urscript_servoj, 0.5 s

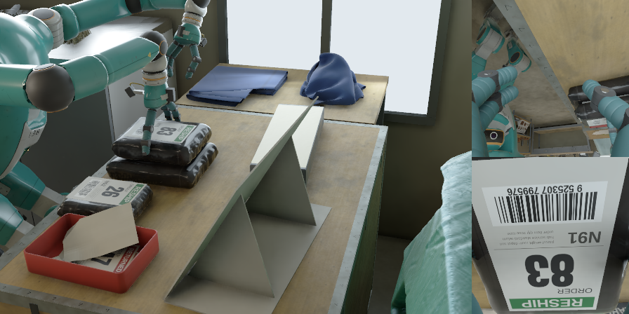R joints 121 71 -74 107 99 -90 -12, 515 -174 91, 1 0 -100, 23 97 0, 126, tips 0 -90 135, 12 89 136, -12 89 137. L joints 113 76 -65 91 -54 90 7, 513 178 140, -26 -44 -86, 80 -60 7, 69, tips 0 44 145, 12 -42 147, -12 -43 146. Torso joints 283. Base. Camera 794 -1515 713, -6 89 -45, 100 5 -3
servoj([2.1050, 1.2307, -1.2992, 1.8717, 1.7292, -1.5790, -0.2104]) # right
rq_move(0) # right
set_thumb([0.000, -0.090, 0.135]) # right
set_index([0.012, 0.089, 0.136]) # right
set_middle([-0.012, 0.089, 0.137]) # right
servoj([1.9721, 1.3276, -1.1345, 1.5959, -0.9387, 1.5698, 0.1153]) # left
rq_move(115) # left
set_thumb([0.000, 0.044, 0.145]) # left
set_index([0.012, -0.042, 0.147]) # left
set_middle([-0.012, -0.043, 0.146]) # left
set_torso([0.283])
set_base([0.000, 0.000, 0.0000])

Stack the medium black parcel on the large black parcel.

servoj([2.0807, 1.2253, -1.3048, 1.8714, 1.7078, -1.5583, -0.2207]) # right
set_thumb([0.000, -0.061, 0.146]) # right
set_index([0.012, 0.065, 0.146]) # right
set_middle([-0.012, 0.067, 0.146]) # right
servoj([1.9722, 1.3258, -1.1350, 1.5934, -0.9391, 1.5705, 0.1148]) # left
rq_move(114) # left
set_thumb([0.000, 0.043, 0.145]) # left
set_index([0.012, -0.043, 0.147]) # left
set_base([0.000, 0.000, -0.0004])
